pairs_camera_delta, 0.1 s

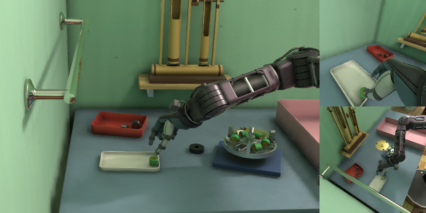R -12 99 1206, -48 86 16, -38 -37 85, 21, tips 13 16 105, 12 63 105, 5 36 62, -8 34 56, -18 33 50. Base. Camera 1373, 4 -93 -36

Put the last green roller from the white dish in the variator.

position x=+6 y=+7 z=-13 rotation rx=-3.1 ry=+2.8 rz=+6.3 grip=-1 thumb thumb_x=+0 thumb_y=+0 thumb_z=+0 index index_x=+0 index_y=+0 index_z=+0 middle middle_x=+0 middle_y=+0 middle_z=+0 little little_x=+0 little_y=+0 little_z=+0 | base forward=+0 left=+0 turn_left=+0.0
